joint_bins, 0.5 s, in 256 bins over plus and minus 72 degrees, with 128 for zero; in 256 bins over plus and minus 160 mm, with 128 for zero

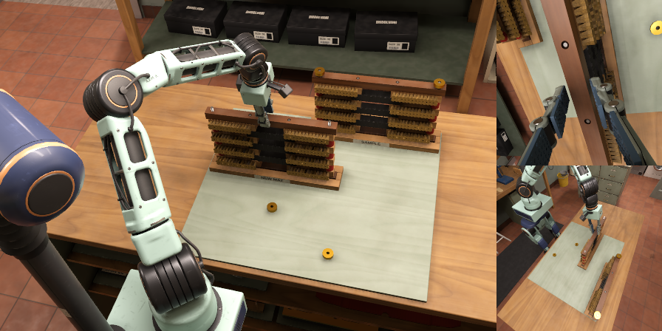R joints -41 45 -66 95 55 57 50, 613 -21 1074, 26 1 -96, -96 0 -26, 33. Torso joints 429. Base. Camera -403 -382 2131, 60 26 -76, 27 -96 -11

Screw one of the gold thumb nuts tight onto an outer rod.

127 125 126 129 126 129 127 73 128 128 128 128
